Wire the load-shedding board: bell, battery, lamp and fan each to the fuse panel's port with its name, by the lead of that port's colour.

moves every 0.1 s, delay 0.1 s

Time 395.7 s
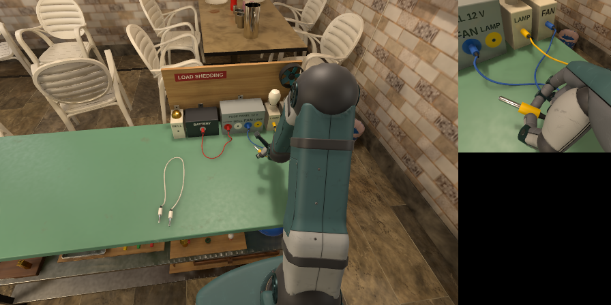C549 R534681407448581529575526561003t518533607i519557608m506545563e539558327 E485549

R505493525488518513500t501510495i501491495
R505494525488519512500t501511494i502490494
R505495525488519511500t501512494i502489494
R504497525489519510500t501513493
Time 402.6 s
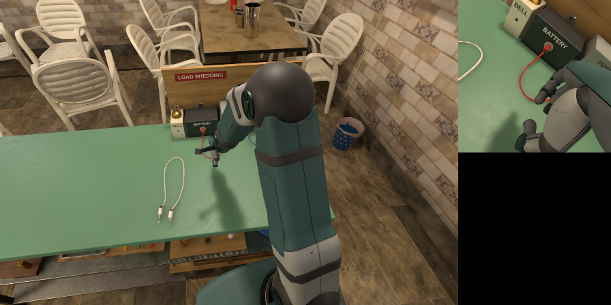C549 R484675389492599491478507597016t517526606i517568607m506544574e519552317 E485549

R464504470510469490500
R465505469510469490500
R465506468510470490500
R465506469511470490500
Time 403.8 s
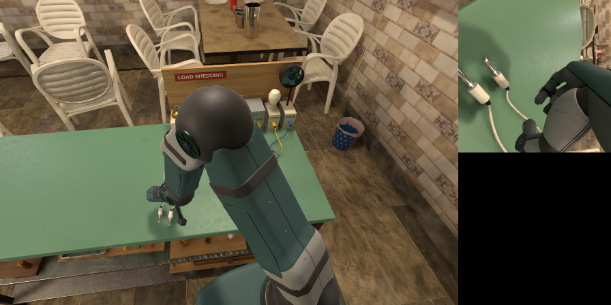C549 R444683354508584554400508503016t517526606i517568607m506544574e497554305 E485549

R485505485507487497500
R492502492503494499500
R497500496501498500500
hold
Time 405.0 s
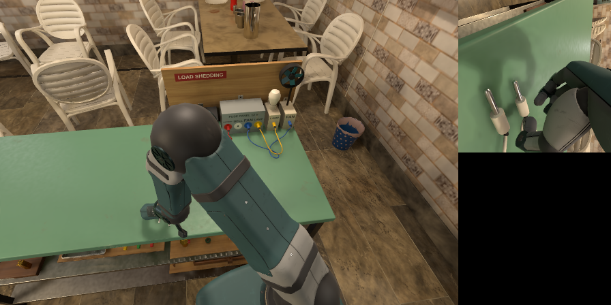C549 R438694348501578563402512487011t517529606i517565607m506543572e486563307 E485549

R500508500t500499500i500499500m500500502
Rt500500501i500500501
Ri500501501
Rt500504500i500496500
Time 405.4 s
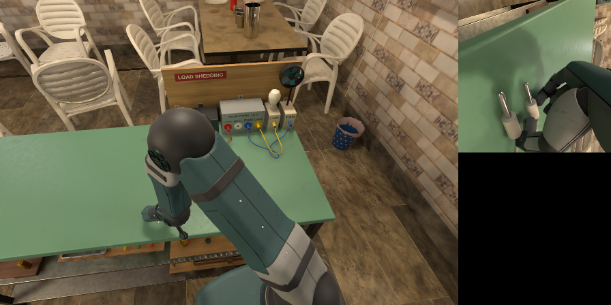C549 R438696348501578563402512487011t517528607i518565608m506543574e484564308 E485549

Rt500505500i500495500
hold
Rt500503500i500495500
Ri501495500
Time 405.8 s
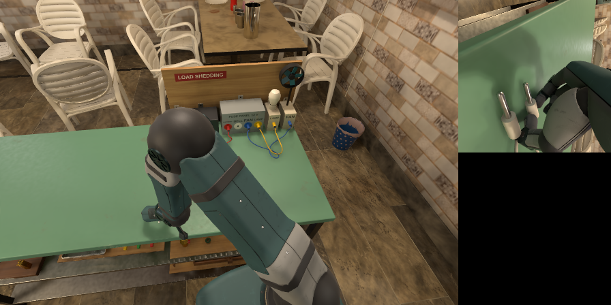C549 R438696348501578563402512487004t517533607i518560608m506543574e484564308 E485549

Rt500502500i500497500
Rt500499499i500499499
Rt500500498i500498498m500500497
hold
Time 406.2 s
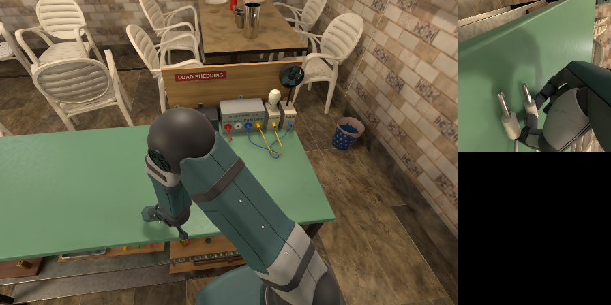C549 R438696348501578563402512487004t517533607i518558608m507543574e484564308 E485549

Rt501503499i501497499m500500497
Rm500500497
Rm500500497
Ri500497499m500500497
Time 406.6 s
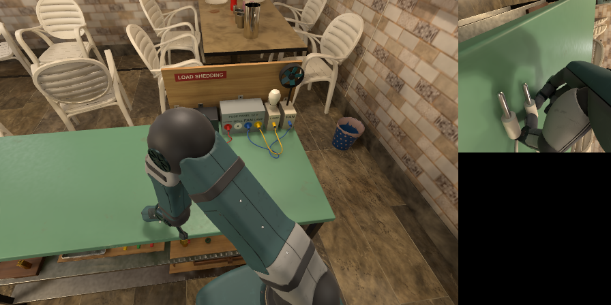C549 R438696348501578563402512487003t518533606i519558608m507544570e484564308 E485549

Rt500502499
R498501503496504500500t500501499i500498499
R495502506491508501500
R493502508487513501500m500500501
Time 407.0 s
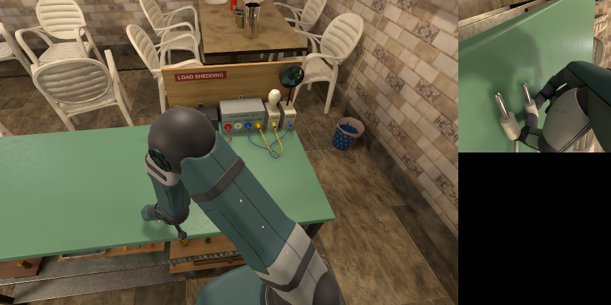C549 R438696349503580560401512490003t518533606i518558608m507544567e484564308 E485549

R492501509485516502500m500500502
R493501510485517503500t500501500
R494501509486518503500t500499500i500498500m500500502
R495501507486518504500
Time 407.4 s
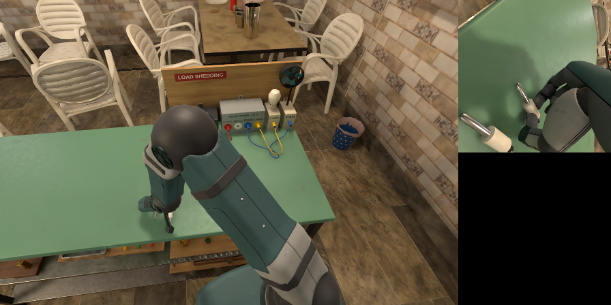C549 R435697352513592537401508514003t518533606i518558608m507543569e485564310 E485549

R495502507487519505500
R496502506488519505500t500501500m500500501
R497501505489519506500
R497501504489519507500
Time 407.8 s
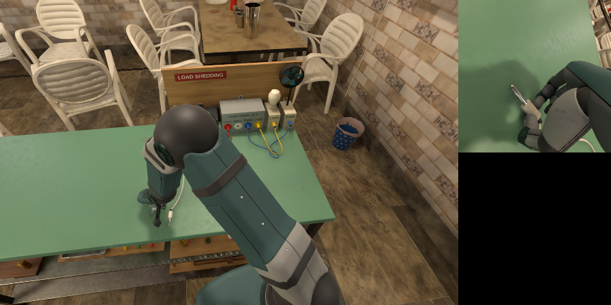C549 R433697353513598516408506539003t518533606i518557608m507543571e486565311 E485549

R498502504490519507500
R499502504490519508500i500499499
R499501503491519509500
R499501502492519510500
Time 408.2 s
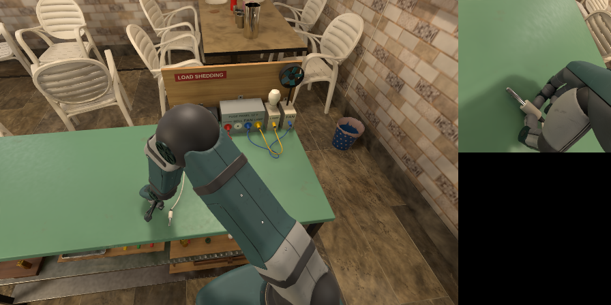C549 R432698354506600501420504560003t518533606i518558608m507543571e486566313 E485549

R500502502492519510500
R500502501492519511500
R500501501493519512500
R501501500494518513500
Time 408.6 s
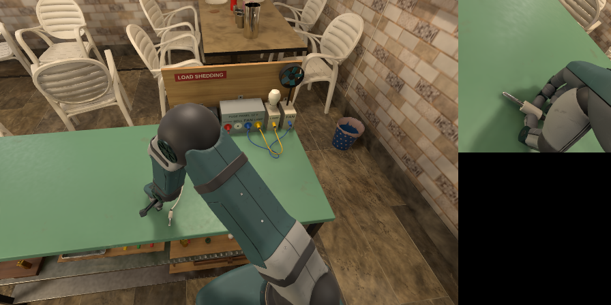C549 R431698354486598489442501582003t518533606i518558608m507543571e486567314 E485549

R501502500494517514500
R501502500495516515500
R501502500496515516500
R501502499497513514500
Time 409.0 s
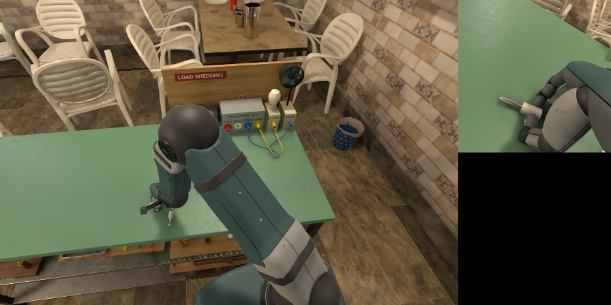C549 R430698354465593487461498592003t518533606i518558608m507543571e486568315 E485549

R501502499497510512500
hold
R500501500500502502500
hold
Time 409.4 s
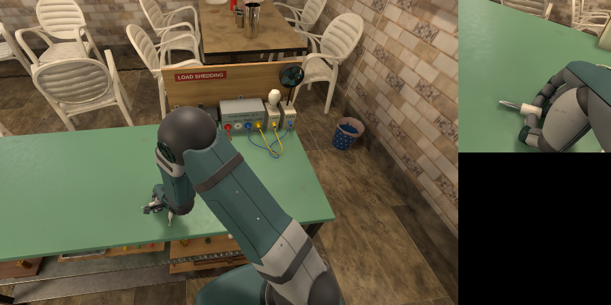C549 R430698354451587489473497596003t518533606i518558608m507543571e485570316 E485549

hold
Rt500503499i501495498
Rt501507497i502492496m500500499
Rt501512495i502488493m500500497
Rt501512494i502488493
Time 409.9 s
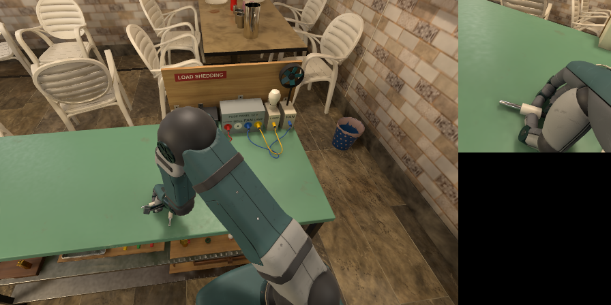C549 R430698354451586489473497596002t518534606i519558608m507543571e485570316 E485549

R501497501m500500497
R501492501t501512494m500500497
R502484502t501511495i502490495m500500497
R505478504500502500500t500507497i501493497m500500497
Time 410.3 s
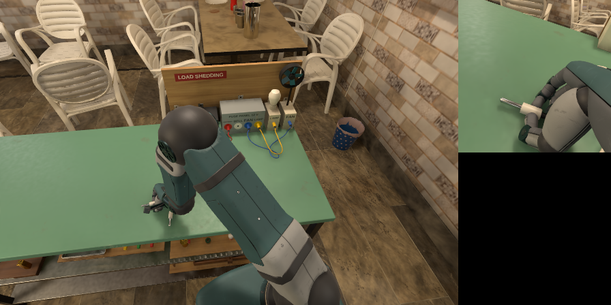C549 R430696354451587489473497596001t518534606i519557607m507543567e486569316 E485549

R513476512497507501500t500505498i501495498m500501498
R523478519493512502500m500501498
R531483526491516502500i501494497m500501499
R535487529490519503500
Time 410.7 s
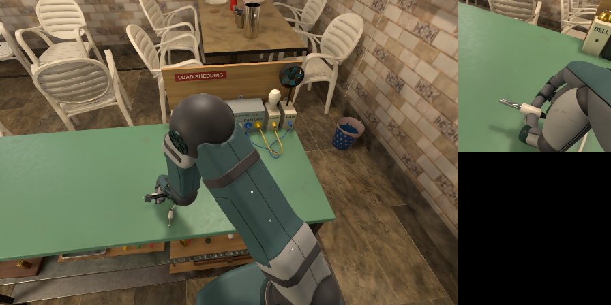C549 R436687359449585490483501598002t518534606i519557608m507544564e493561314 E485549

R537490531489521503500t501506497
R538492532489521503500t501508496i502492496
R539492532490521504500t501509495i502491495
R539493531490521504500t501510495i502490494
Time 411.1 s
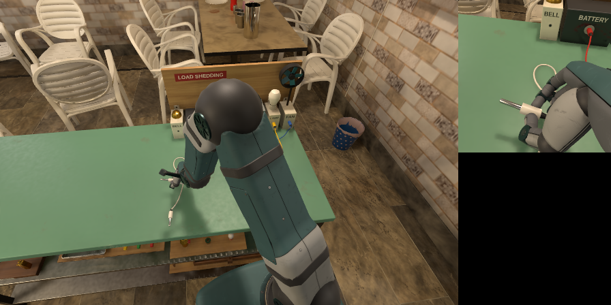C549 R450682371442581493511517598002t518534606i519557608m507545563e502557316 E485549

R539493531490521504500t501511494i501489494
R539494532491521504500t502513493i502488493
R539496532491522504500
R539496531491522505500
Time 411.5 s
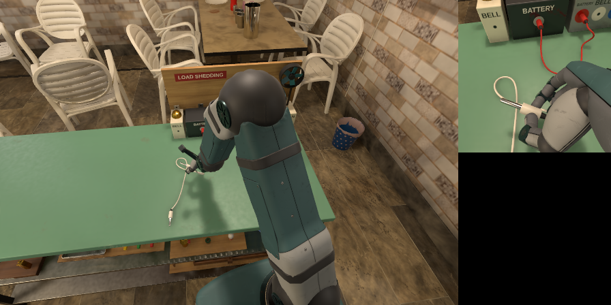C549 R465679384436577500539532586002t518534606i518557607m507545563e510555318 E485549

R540497531491522504500t501512494
R540497531491521504500
R540498532492521505500
R540499531492522505500
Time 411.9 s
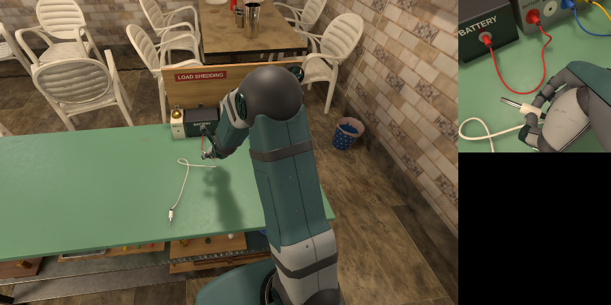C549 R482677399433573513563548561002t518534606i519557607m507545563e519556324 E485549

R541500532492522505500
R541500532493522505500
R541501532493522505500
R539503532493521504500
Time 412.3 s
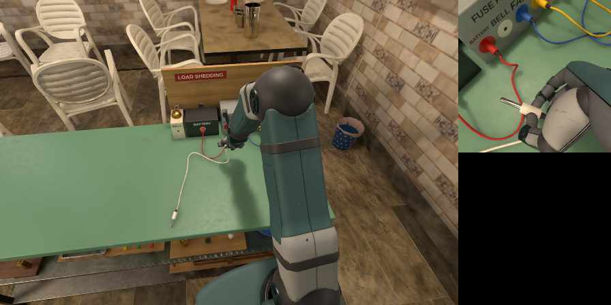C549 R499677413434570527574558533002t518534606i519557607m507545563e525561330 E485549

R532508532494516503500
R523513531496511502500
R513516527499507501500
R507517523
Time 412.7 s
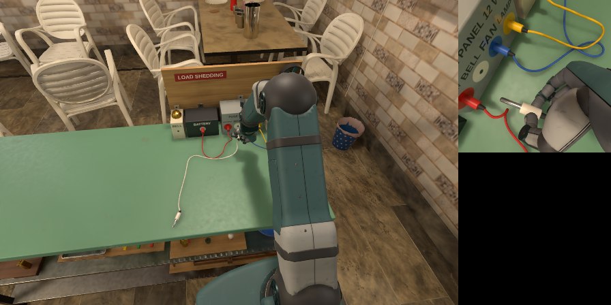C549 R509680426437570534577563512002t518534606i519557607m507545563e528567336 E485549

R504513517
R502509511500500500500t501511495i502490495
R501504505t501510495i502491495
Rt500506497i501494497m500501499
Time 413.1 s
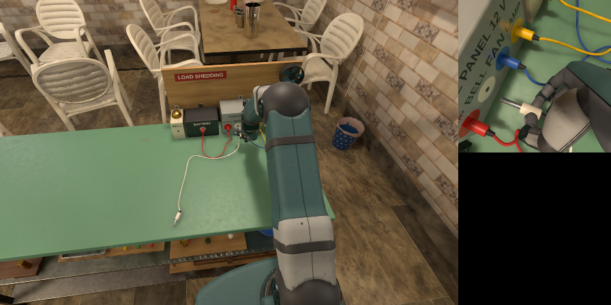C549 R511687434438570536577563510002t518534606i519557608m507545563e528575342 E485549

hold
hold
hold
R500500503499503501500
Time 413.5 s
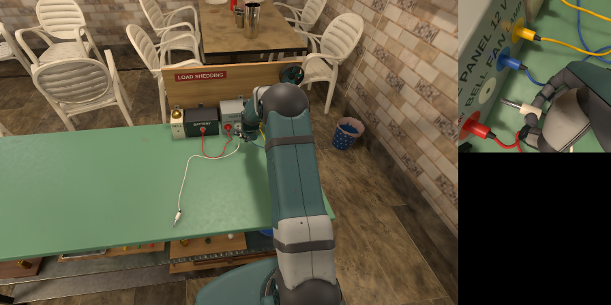C549 R511686434438569536577563510003t518534606i519557608m507546562e528575342 E485549

R500501505498506502500
R499501507498505502500
R499500508
R499500509
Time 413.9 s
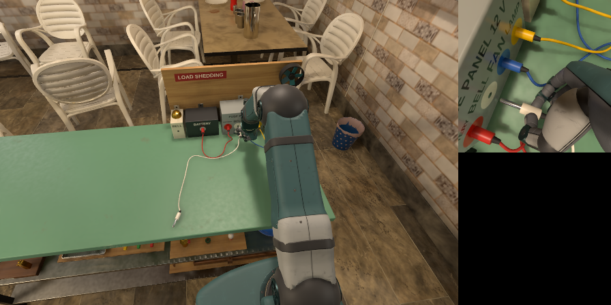C549 R511687436439569538576565504003t518534606i518557608m507546562e528577343 E485549

R499500510t500508496i501492496
R499500511500500500500t501509496i502491496
R499499510t501510495i502490495
Rt501511494i502489494
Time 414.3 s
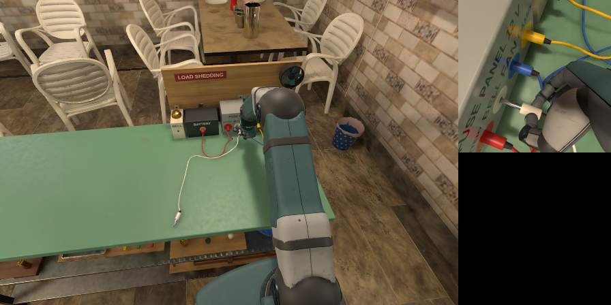C549 R511687440439569538576565504003t518534606i518557608m507546562e528580345 E485549

Rt501513493i502487493
hold
Rt501512494i502489494
Ri501488493
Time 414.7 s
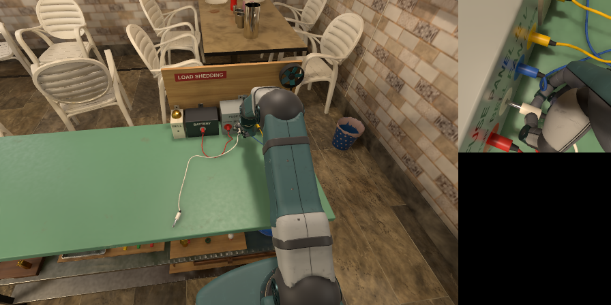C549 R511687441439569538576565504002t518534606i520557608m507546562e528581345 E485549

R500499501t500509496i500490495
R501500501502501501500t500506497i501494497
R500500501505505503500t500503499i501496499m500499501
R500500500509509505500i501497499m500499503
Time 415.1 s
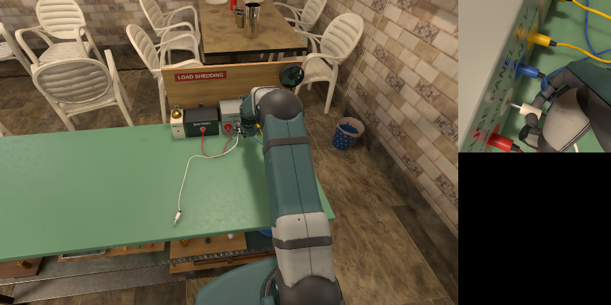C549 R511687441439568541575566504003t518534607i518557608m507546562e528580345 E485549

R500500501512511507500t500503499m500499504
R500501502512513508500
R499501502512514509500m500499503
R499501502511513510500
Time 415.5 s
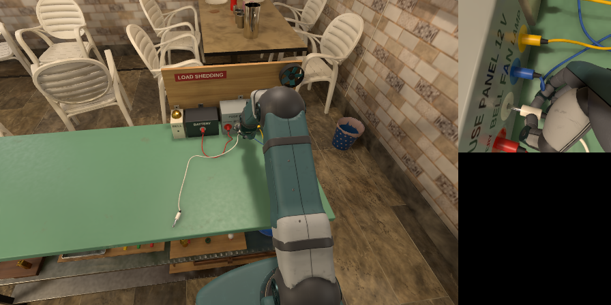C549 R511686442441555558570572503003t517533607i519557609m507544566e527578344 E485549

R499500502507509507500
hold
R500500501
hold
